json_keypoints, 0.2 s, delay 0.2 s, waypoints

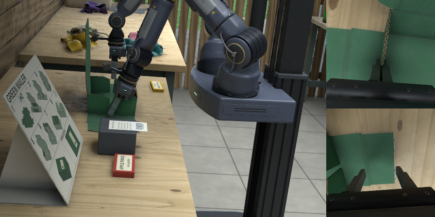R 453 -312 55, 0 7 -100, -4 -100 -7, 70. L 475 61 18, 39 -1 -92, 0 -100 1, 3. Base. Camera 566 1884 637, -14 -94 -31, -99 12 9
{"right": {"points": [452.6, -321.0, 175.1, 454.8, -267.3, 58.7, 451.1, -357.2, 52.1]}, "left": {"points": [428.7, 62.0, 128.6, 475.1, 49.9, 18.0, 475.2, 72.5, 17.9]}, "base": [0.0, 0.0, 0.000]}

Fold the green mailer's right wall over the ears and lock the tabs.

{"right": {"points": [452.3, -327.2, 165.6, 454.7, -274.0, 49.0, 450.9, -363.9, 42.8]}, "left": {"points": [426.7, 63.0, 120.3, 473.7, 52.5, 10.0, 473.7, 72.8, 9.9]}, "base": [0.2, -0.8, 0.000]}
